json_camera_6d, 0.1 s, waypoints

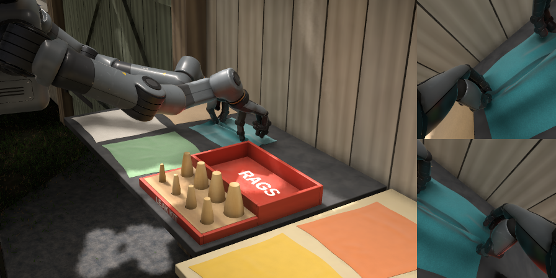R 134 -15 1750, 1 91 41, 86 -21 46, 48, tips 17 15 124, 26 78 125, 6 79 125, -13 40 67. L 31 -64 1910, 0 91 41, -86 21 -46, 0, tips 18 -42 121, 24 -57 124, 6 -54 124, -14 -43 56. Base. Camera 722, 0 -92 -40
{"right": {"position": [0.134, -0.015, 1.750], "rotation": [-0.505, -0.350, 0.789, 0.863, -0.212, 0.458], "gripper": 0.048, "thumb": [0.017, 0.015, 0.124], "index": [0.026, 0.078, 0.125], "middle": [0.006, 0.079, 0.125], "ring": [-0.013, 0.040, 0.067]}, "left": {"position": [0.031, -0.064, 1.910], "rotation": [0.510, 0.354, -0.784, -0.860, 0.212, -0.464], "gripper": 0.000, "thumb": [0.018, -0.042, 0.121], "index": [0.024, -0.057, 0.124], "middle": [0.006, -0.054, 0.124], "ring": [-0.014, -0.043, 0.056]}, "base": [0.000, 0.000, 0.000]}

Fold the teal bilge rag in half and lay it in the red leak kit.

{"right": {"position": [0.134, -0.007, 1.753], "rotation": [-0.508, -0.357, 0.784, 0.861, -0.222, 0.457], "gripper": 0.048, "thumb": [0.017, 0.015, 0.124], "index": [0.027, 0.078, 0.125], "middle": [0.006, 0.079, 0.125], "ring": [-0.013, 0.040, 0.067]}, "left": {"position": [0.029, -0.060, 1.912], "rotation": [0.510, 0.355, -0.783, -0.860, 0.220, -0.460], "gripper": 0.000, "thumb": [0.021, -0.062, 0.112], "index": [0.023, -0.043, 0.118], "middle": [0.006, -0.042, 0.118], "ring": [-0.013, -0.043, 0.056]}, "base": [0.000, 0.000, 0.000]}
